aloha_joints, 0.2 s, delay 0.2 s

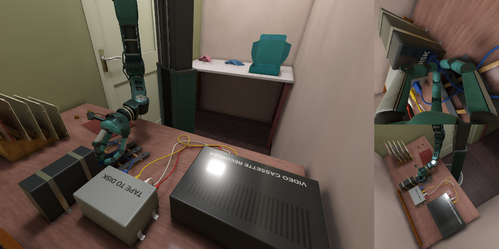R joints -75 -20 97 80 42 105, 302 277 51, 61 40 -68, -56 -39 -73, 11, tips 0 -7 147, 15 9 151, -14 8 151. Torso joints 749. Base. Camera 281 776 438, -45 -73 -52, -86 52 1
[-1.314, -0.348, 1.689, 1.397, 0.738, 1.840, 0.07, 0.000, -0.007, 0.147, 0.015, 0.009, 0.151, -0.014, 0.008, 0.151, 0.749, 0.000, 0.000, 0.000]

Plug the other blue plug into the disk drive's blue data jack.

[-1.318, -0.343, 1.647, 1.292, 0.765, 1.943, 0.00, 0.000, -0.007, 0.147, 0.002, 0.001, 0.144, -0.001, 0.000, 0.144, 0.749, 0.000, 0.000, 0.000]
